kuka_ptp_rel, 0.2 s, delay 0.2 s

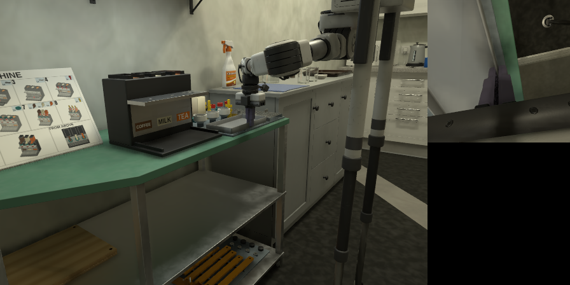R joints -91 85 102 139 102 86 41, 529 110 827, 0 -1 -100, -100 0 0, 2. Torso joints 642. Base. Camera -147 1172 1103, 61 -74 -27, -78 -63 -3

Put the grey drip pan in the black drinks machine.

PTP_REL {A1 -1.37, A2 1.54, A3 -2.96, A4 0.10, A5 -3.25, A6 0.75, A7 1.65}
GRIP(0.1)
